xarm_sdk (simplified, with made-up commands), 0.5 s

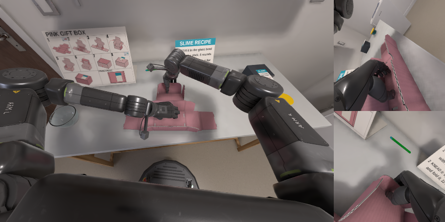R 539 55 832, -33 -2 -95, 91 25 -32, 0, tips 16 46 122, 16 57 125, 2 55 126, -13 53 122, -29 51 110. L 376 40 817, 31 2 -95, -20 98 -4, 52, tips 10 -19 124, 21 -85 125, 4 -87 125, -12 -88 121, -27 -90 109. Base. Head 6 54. Camera 100 8 1325, 53 6 -85, 10 -99 -1
right.set_servo_cartesian([539.3, 54.8, 832.1, -161.2, -3.5, 104.4])
right.set_gripper_position(0)
right.move_thumb(16.1, 45.5, 122.3)
right.move_index(16.2, 57.3, 125.0)
right.move_middle(2.5, 55.2, 126.5)
right.move_ring(-12.9, 53.5, 121.7)
right.move_little(-28.6, 51.2, 109.8)
left.set_servo_cartesian([376.1, 40.1, 817.1, -177.3, 18.2, -167.5])
left.set_gripper_position(464)
left.move_thumb(9.8, -18.5, 123.7)
left.move_index(20.6, -84.7, 124.8)
left.move_middle(3.7, -87.1, 125.0)
left.move_ring(-12.2, -87.6, 121.5)
left.move_little(-27.2, -89.8, 109.0)
base.move(0.0, 0.0, 0.0)
head.move(5.9, 53.7)

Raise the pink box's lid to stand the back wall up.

right.set_servo_cartesian([535.5, 55.0, 832.3, -160.9, -3.3, 104.0])
right.move_thumb(19.4, 73.3, 106.4)
right.move_index(19.9, 38.2, 116.8)
right.move_middle(4.4, 42.9, 120.4)
right.move_ring(-11.9, 49.5, 120.7)
right.move_little(-27.8, 49.3, 108.9)
left.set_servo_cartesian([380.6, 47.0, 800.9, -179.5, 18.1, -166.9])
left.set_gripper_position(576)
left.move_thumb(21.1, -3.3, 124.7)
left.move_index(20.9, -81.0, 125.9)
left.move_middle(3.7, -87.2, 124.9)
left.move_ring(-12.2, -87.4, 121.4)
left.move_little(-27.2, -89.7, 109.3)
base.move(-0.1, 0.1, 0.0)
